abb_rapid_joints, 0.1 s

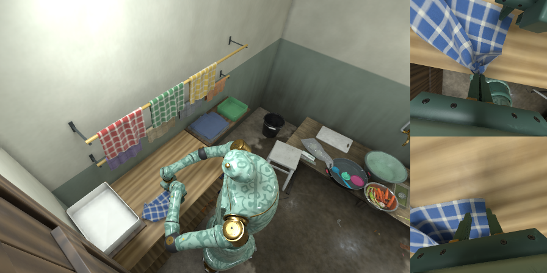R joints 53 18 -57 82 88 -120 -57, 493 -107 849, -1 1 -100, -54 -84 -1, 33. L joints 71 16 -85 103 102 -112 88, 396 11 910, 2 -3 -100, -54 -84 1, 2. Torso joints 359. Base. Camera 188 573 2275, 7 -64 -76, -99 -16 4
T_ROB_R: MoveAbsJ [52.5,17.9,-57.2,82.2,88.4,-119.7,-57.3], vmax, fine, tool0;
T_ROB_R: g_MoveTo 33.2;
T_ROB_L: MoveAbsJ [71.5,16.4,-84.7,102.9,101.9,-111.5,88.2], vmax, fine, tool0;
T_ROB_L: g_MoveTo 1.7;
Set_torso [359.0];
Set_base [0.0,0.0,0.0];

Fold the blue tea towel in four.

T_ROB_R: MoveAbsJ [51.3,17.0,-57.4,80.2,84.9,-116.6,-60.0], vmax, fine, tool0;
T_ROB_L: g_MoveTo 0.3;
Set_base [0.0,-0.1,0.0];
